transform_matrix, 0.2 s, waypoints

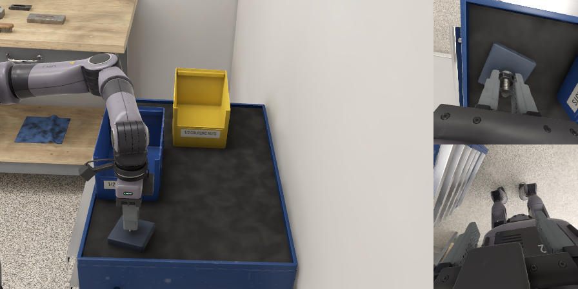R 275 50 245, 0 0 -100, 0 -100 0, 94. L 530 305 52, 1 -1 -100, -69 72 -1, 23. Camera 1236 -267 858, -54 63 -55, 73 68 7
right matrix: 1.000 0.000 0.000 0.275 0.000 -1.000 0.001 0.050 0.000 -0.001 -1.000 0.245; gripper: 0.094
left matrix: -0.721 -0.693 0.006 0.530 -0.693 0.721 -0.006 0.305 0.000 -0.008 -1.000 0.052; gripper: 0.023

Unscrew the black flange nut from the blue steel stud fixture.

right matrix: 1.000 -0.001 -0.001 0.275 -0.001 -1.000 0.000 0.050 -0.001 0.000 -1.000 0.245
left matrix: -0.278 -0.961 0.007 0.530 -0.961 0.278 -0.011 0.305 0.009 -0.010 -1.000 0.049; gripper: 0.000
